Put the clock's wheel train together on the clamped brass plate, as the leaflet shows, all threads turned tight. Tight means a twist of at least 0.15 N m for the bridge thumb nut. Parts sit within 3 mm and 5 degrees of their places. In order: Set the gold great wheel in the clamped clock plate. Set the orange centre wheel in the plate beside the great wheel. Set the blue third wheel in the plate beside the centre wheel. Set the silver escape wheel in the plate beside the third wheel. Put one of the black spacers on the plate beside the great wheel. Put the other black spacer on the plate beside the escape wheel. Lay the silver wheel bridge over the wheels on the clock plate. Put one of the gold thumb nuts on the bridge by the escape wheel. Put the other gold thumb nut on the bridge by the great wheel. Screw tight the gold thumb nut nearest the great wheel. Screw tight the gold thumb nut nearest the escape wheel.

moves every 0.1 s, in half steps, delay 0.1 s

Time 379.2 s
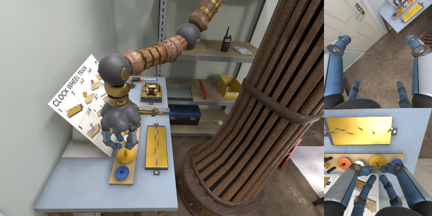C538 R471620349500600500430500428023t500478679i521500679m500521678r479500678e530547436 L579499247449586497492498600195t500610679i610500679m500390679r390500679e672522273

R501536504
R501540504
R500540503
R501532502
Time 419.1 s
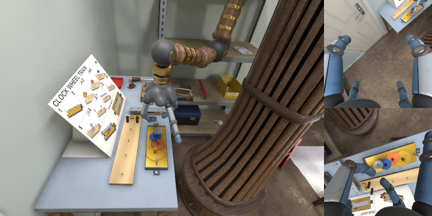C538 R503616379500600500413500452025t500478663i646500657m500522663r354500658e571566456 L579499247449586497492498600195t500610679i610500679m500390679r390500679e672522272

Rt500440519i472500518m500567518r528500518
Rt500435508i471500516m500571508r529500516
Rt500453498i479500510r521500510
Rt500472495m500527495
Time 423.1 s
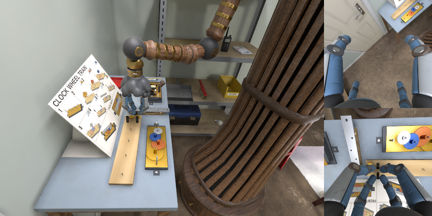C538 R477621399500600500430500429022t500477678i519500677m500518677r482500677e561565459 L579499247449586497492498600195t500610679i610500679m500390679r390500679e672522272

Rt500504499i495500498m500495498r505500498
Rt500506497i491500496m500491496r509500496
Rt500504498i493500497m500493497r506500497
R501502502t500497502i507500503m500507503r493500503
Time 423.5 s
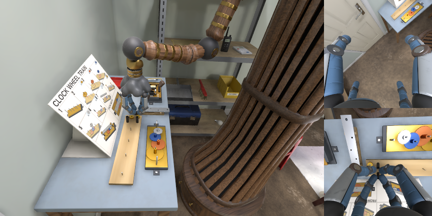C538 R477621399500600500430500429012t500482676i514500675m500513675r487500675e561565459 L579499247449586497492498600195t500610679i610500679m500390679r390500679e672522272

R501506502500498500500
R502510503
R501512504
R500512503i501500501
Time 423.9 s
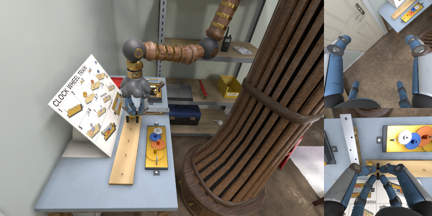C538 R477623399501600500430501428023t500478679i521500678m500521679r479500678e561565459 L579499247449586497492498600195t500610679i610500679m500390679r390500679e672522272

R501512502
R501512502
R501514502
R500518503
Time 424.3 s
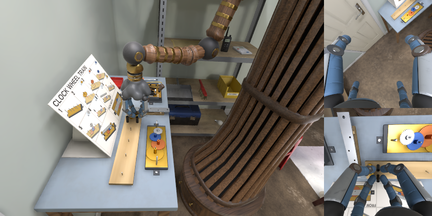C538 R477626399501600500430501428024t500478679i522500679m500521679r479500679e562565459 L579499247449586497492498600195t500610679i610500679m500390679r390500679e672522272

R502522503
R502524503
R501522502
R501512502
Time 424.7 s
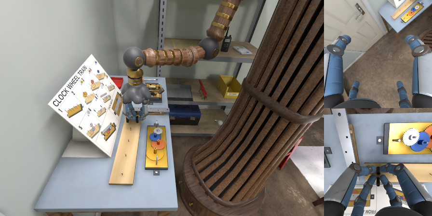C538 R477631399501600500430501428024t500478679i522500679m500521679r479500679e562565459 L579499247449586497492498600195t500610679i610500679m500390679r390500679e672522272

hold
hold
hold
Rt500505500i495500500m500495500r504500500
hold
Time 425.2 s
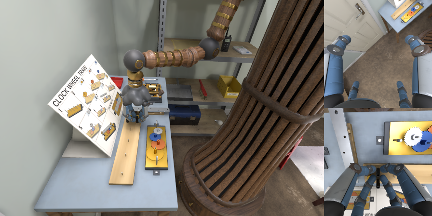C538 R477632399500600500430500428023t500478679i522500679m500521679r479500679e562565459 L579499247449586497492498600195t500610679i610500679m500390679r390500679e672522272

R500500503498498501500t500505500i494500500m500495500r505500500
Rt500505500i494500500m500495500r505500500
Rt500505500i494500500m500495500r505500500
Rt500505500i494500499m500494500r505500500
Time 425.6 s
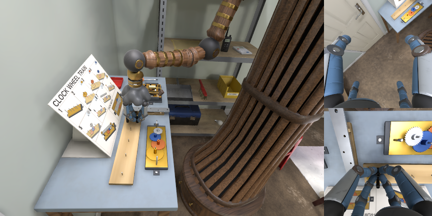C538 R477632399500600500431500427011t500485679i515500680m500516679r484500679e562565459 L579499247449586497492498600195t500610679i610500679m500390679r390500679e672522272

Rt500502499i496500498m500496498r503500499
Rt500505496i490500494m500491494r508500495
R502500503t500509493i485500490m500486490r514500491
R505500504t500511493i484500490m500484490r515500490
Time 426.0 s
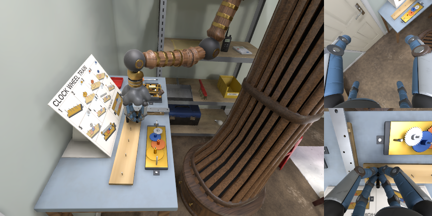C538 R477632399500600500431500428008t500486679i514500679m500514679r486500679e563565459 L579499247449586497492498600195t500610679i610500679m500390679r390500679e672522272

R508498504i485500491m501485491r514500491
R510498503t500508496i488500493m501488493r512501493
R511498505t500506497i490498495m502491495r510502495
R511498505m503491495
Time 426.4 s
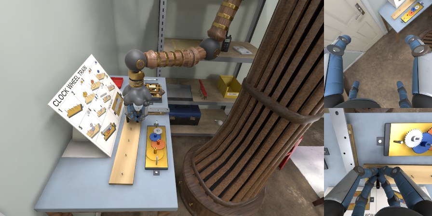C538 R478632399500600500431500428007t500487678i513501679m498513678r486499678e564565459 L579499247449586497492498600195t500610679i610500679m500390679r390500679e672522272

R510500503
R507500503
hold
hold
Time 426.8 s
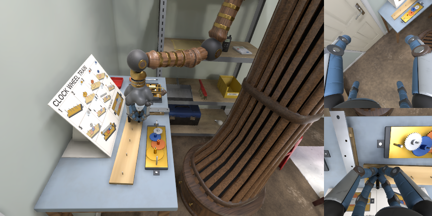C538 R480632400500600500431500428007t500486678i513501679m499514678r486499679e566566459 L579499247449586497492498600195t500610679i610500679m500390679r390500679e672522272

hold
R502474503
R501446502i490497494r510503494
R505428494500500503500
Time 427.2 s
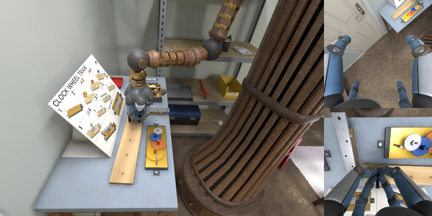C538 R480629400500600500431500428007t500486678i513500679m499514678r486499678e566566459 L579499247449586497492498600195t500610679i610500679m500390679r390500679e672522272

R511422480496500505500t500508495i489497493m503489494r512503493
R522438458489498513500t500509495i487497493m503488494r513502493
R529462438482498520500t500510495i485497492m503486493r514502492
R534478424482500520500
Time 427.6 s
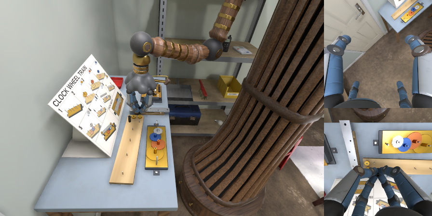C538 R482614392492599494432490427007t500487678i513500679m500514679r486500678e571567459 L579499247449586497492498600195t500610679i610500679m500390679r390500679e672522272

R535484419483500517500m502486492
R536488416485500513500
R536494416489498508500
R534500417494498499500
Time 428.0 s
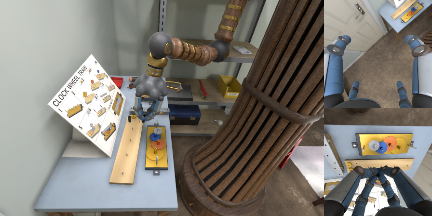C538 R490611373481597483434474430007t500487679i513500679m500513679r486500678e574567457 L579499247449586497492498600195t500610679i610500679m500390679r390500679e672522272

R533504415503500490500e430486474
R531508416510500486500
R528512422514498482500
R528514426518498480500
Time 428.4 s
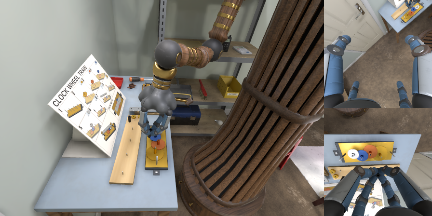C538 R497613354488598487433482428007t500487679i513500679m500513679r486500678e557562449 L579499247449586497492498600195t500610679i610500679m500390679r390500679e672522272

R523512439519500482500
R518510456512500486500
R514510471507500493500
R508506487
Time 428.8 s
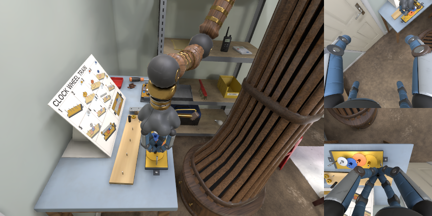C538 R502616341499600500432499427007t500487679i513500679m500513679r486500678e545555436 L579499247449586497492498600195t500610679i610500679m500390679r390500679e672522272

Rt500508495i488497493m503489494r512503494
Ri489497494m503490495r510503495
Rt499507496i490497494m503491495r509502495
hold
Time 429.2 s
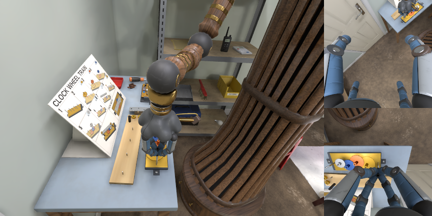C538 R502617340499600500432500427007t500487678i513500679m500514679r486500678e545555436 L579499247449586497492498600195t500610679i610500679m500390679r390500679e672522272

R503500500m502490494
R504502502
R502506503
R502508503
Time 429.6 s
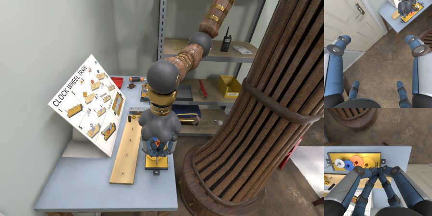C538 R503618340499600500432500427007t500487678i513499679m500514679r486500678e545555436 L579499247449586498492498600195t500610679i610500679m500390679r390500679e672522272

R501508502
R501510502
R500510503
R501510504
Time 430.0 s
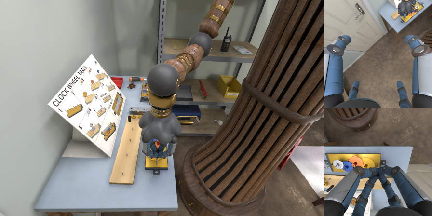C538 R503620340499600500432500427007t500487678i513499679m500514679r486500678e545555436 L579499247449586497492498600195t500610679i610500679m500390679r390500679e672522272

R502508503
R501508502
R501510502
R502510503
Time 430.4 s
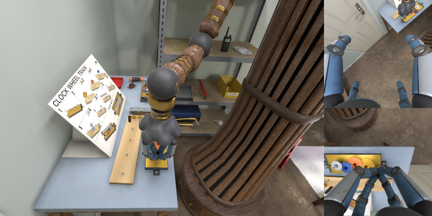C538 R503622340499600500432500427007t500487678i513499679m500514679r486500678e545555436 L579499247449586497492498600195t500610679i610500679m500390679r390500679e672522272

R501510504
R501510504
R501508502
R501508502
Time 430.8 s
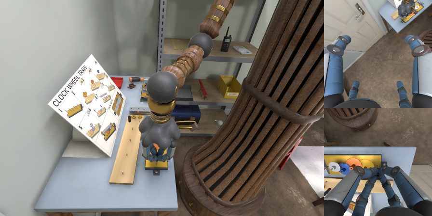C538 R503625340499600500432500427007t500487678i513499679m500514679r486500678e546555436 L579499247449586497492498600195t500610679i610500679m500390679r390500679e672522272

R502510503
R502510503i490498494m501490495r509501495
R501510502
R501510502
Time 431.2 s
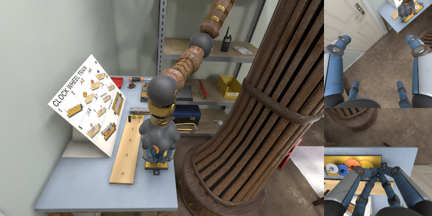C538 R503628340499600500432500427007t500487678i513500679m500514679r486500678e546555435 L579499247449586497492498600195t500610679i610500679m500390679r390500679e672522272

R502508503
R502508503
R502510503
R501510502
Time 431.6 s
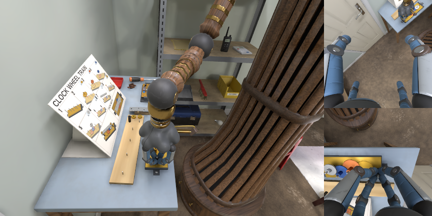C538 R503630340499600500432500427007t500487678i513500679m500514679r486500678e546555435 L579499247449586497492498600195t500610679i610500679m500390679r390500679e672522272

R501508502
R502504503
hold
Ri489499495m501489494r510500495
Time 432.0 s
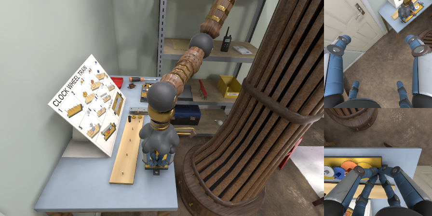C538 R503632340499600500432500427007t500487678i513500679m500514679r486500678e546555435 L579499247449586497492498600195t500610679i610500679m500390679r390500679e672522272

hold
Ri491499495m501491495r509500495
Rt500503499i496499498m500496498r504500498
Rt500499500i501500500m501500500r500501500
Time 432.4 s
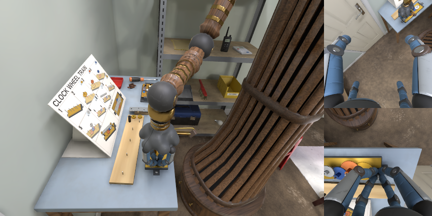C538 R503632340499600500432500427010t500485679i515500679m500515679r485500679e546555435 L579499247449586497492498600195t500610679i610500679m500390679r390500679e672522272

Rt500499500i501500500m500501500r499500500
Rt500498500i502500500m500502500r498500500
R501498502t500498499i502500499m500502499r498500499
R501496502t500495499i505500499m500505499r495500499
R500492503t500494500i506500500m500506500r494500500
R500488503r496500501
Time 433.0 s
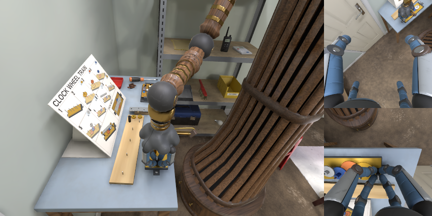C538 R503631340499600500432500427019t500481678i519500678m500520678r481500678e546555435 L579499247449586497492498600195t500610679i610500679m500390679r390500679e672522272

R501470502m500502501r498500501
R501450504
R493436517495500503500
R484432533490500507500
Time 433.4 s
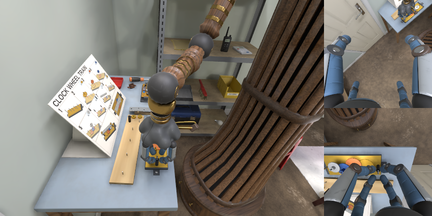C538 R502621341498600498432498427024t500478678i521500679m500522679r479500679e547556438 L579499247449586498492498600195t500610679i610500679m500390679r390500679e672522272

R474450553484502512500
R464472570478502518500
R460486582479502519500
R456492587482504520500
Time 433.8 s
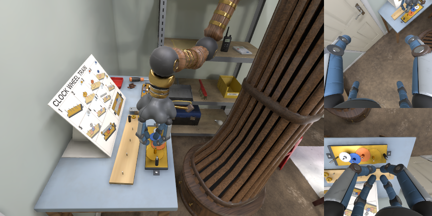C538 R494613355487598484432479429024t500478678i521500679m500522679r479500679e561564451 L579499248449586498492498600195t500610679i610500679m500390679r390500679e672522272

R452496588490504517500
R451500586498504511500
R450508585504504502500
R450512585508504497500
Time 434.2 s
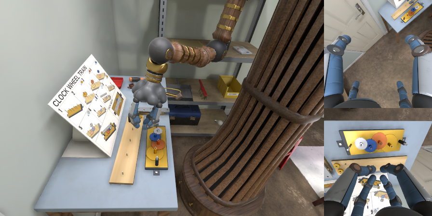C538 R483613373479596481432471432024t500478678i521500679m500522679r479500679e571567458 L579499247449586498492498600195t500610679i610500679m500390679r390500679e672522272

R451516584513504491500
R450518582517504486500
R454520574519502482500
R461520567517502478500e426482503
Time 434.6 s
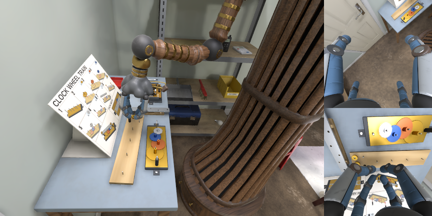C538 R472618391489599492429486431024t500478678i521500679m500522679r479500679e563565459 L579499247449586497492498600195t500610679i610500679m500390679r390500679e672522272

R470514551513502481500
R476510539511502487500
R491506521507502493500
R499500508
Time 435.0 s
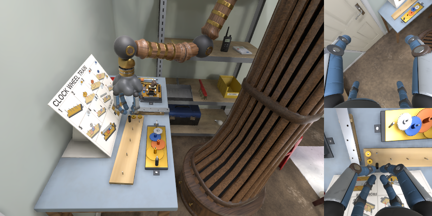C538 R467621400500600500427500432024t500478678i521500679m500522679r479500679e553562459 L579499247449586497492498600195t500610679i610500679m500390679r390500679e672522272

hold
hold
R500512503500498500500
R500528503500496500500
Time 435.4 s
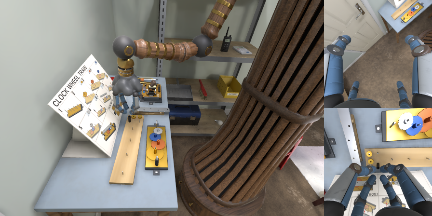C538 R467622400500600500427500431024t500478678i521500679m500522679r479500679e553562459 L579499247449586497492498600195t500610679i610500679m500390679r390500679e672522272

R500540503
R500544503500498500500
R501536502
R501522502
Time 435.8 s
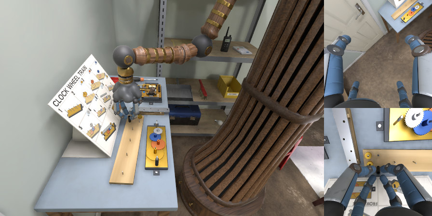C538 R467631400500600501428501430024t500478678i521500679m500522679r479500679e553562459 L579499247449586497492498600195t500610679i610500679m500390679r390500679e672522272

R501510502498500501500
hold
hold
hold
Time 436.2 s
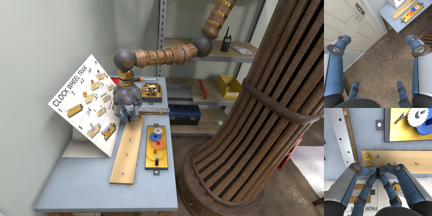C538 R467632400500600500428500430023t500478678i521500679m500522679r479500679e553562459 L579499247449586497492498600195t500610679i610500679m500390679r390500679e672522272

Rt500502500i497500500m500496499r503500500
Rt500504501i495500500m500494500r505500500
Ri495500500r505500500
R501500504500498500500t500505500i494500500m500494500r506500500
Rt500506500i494500500m500494500r506500500
R501498502t500506499i494500499m500494499r506500499
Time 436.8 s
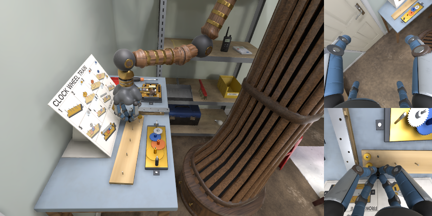C538 R467633400500600500429500429012t500484679i516500680m500515680r484500679e553562459 L579499247449586497492498600195t500610679i610500679m500390679r390500679e672522272

Rt500502499i496500498m500496498r504500498
R501496502t500505496i490500494m500490494r509500494
R501474502t500509494i485500491m500485490r514500491
R502450503t500511493i484500490m501484490r516500490
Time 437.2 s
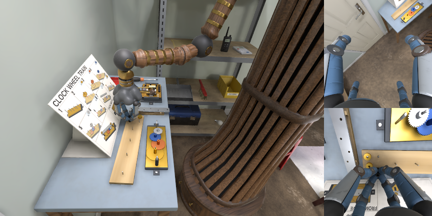C538 R467632400500600500429500429008t500485679i514500679m499513679r486500679e553562459 L579499247449586497492498600195t500610679i610500679m500390679r390500679e672522272

R510430500500498500500t500510494r515500491
R525424494500496500500
R553444485500492500500
R577472477500488500500
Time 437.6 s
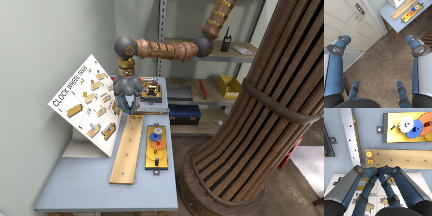C538 R471617399499600500431499428007t500486678i514500679m500513679r487500679e557563459 L579499247449586497492498600195t500610679i610500679m500390679r390500679e672522272

R589490474500484500500
R588498472500484497500
R582504474500486497500
R571508479500488500500
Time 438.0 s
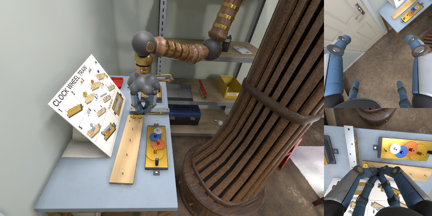C538 R490615392500600500439500421007t500486678i514500679m500513679r487500679e569566459 L579499247449586497492498600195t500610679i610500679m500390679r390500679e672522272

R556510485500490500500
R539510489
R519504496
hold
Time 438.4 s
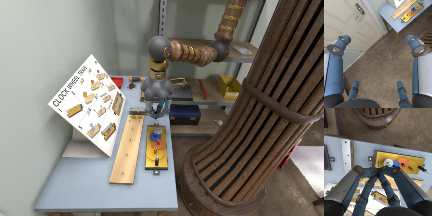C538 R501617389499600500444500417007t500486678i514500679m500513679r487500679e576567459 L579499247449586497492498600195t500610679i610500679m500390679r390500679e672522272

hold
hold
R502500503
R504502502
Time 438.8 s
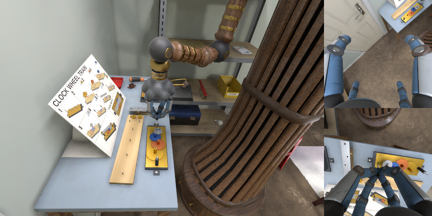C538 R501617389500600500444500417007t500486678i514500679m500513679r487500679e575567459 L579499247449586497492498600195t500610679i610500679m500390679r390500679e672522272

R503504500
R501508502
R500510503i485499491m500486492r514501492
R500510503
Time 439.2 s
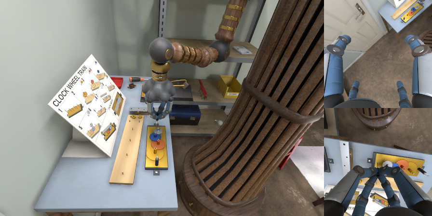C538 R501618389500600500444500417007t500486678i514500679m500513679r487500679e576567459 L579499247449586497492498600195t500610679i610500679m500390679r390500679e672522272

R501510502
R502510503
R502508503
R501508502
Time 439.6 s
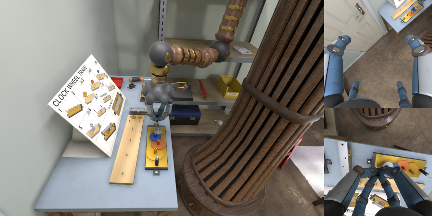C538 R501621389500600500444500417007t500486678i514500679m499513679r487500679e576568459 L579499247449586497492498600195t500610679i610500679m500390679r390500679e672522272

R501510502
R502510503
R502510503
R502510503
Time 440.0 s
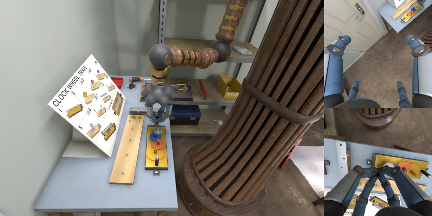C538 R501623388500600500444500417007t500486678i514500679m499513679r487500679e577568459 L579499247449586497492498600195t500610679i610500679m500390679r390500679e672522272

R502510503
R502510503
R502512503
R502512503m501485491r514499492
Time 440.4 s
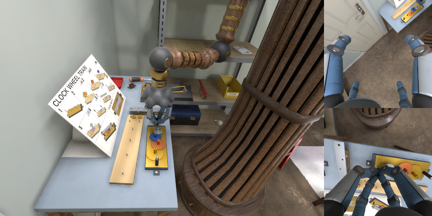C538 R501626388500600500444500417007t500486678i514500679m499513679r487500679e577568459 L579499247449586497492498600195t500610679i610500679m500390679r390500679e672522272

R502510503
R502510503
R502510503
R502510503
